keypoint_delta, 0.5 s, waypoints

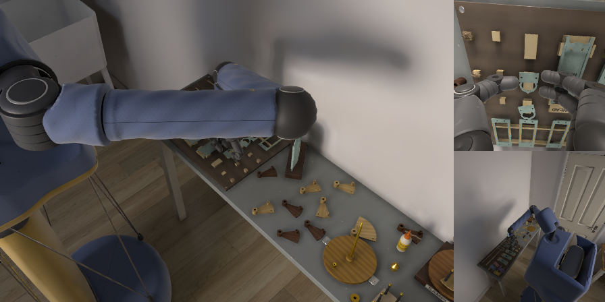R -60 1208 1052, 1 100 0, -65 1 76, 36, tips 0 -30 159, 15 29 160, -15 28 160. Base. Camera 2033, -4 75 66, 100 5 0

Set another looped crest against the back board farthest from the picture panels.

R500506500497500504503500497t500503500i500498500m500498500 B500500500
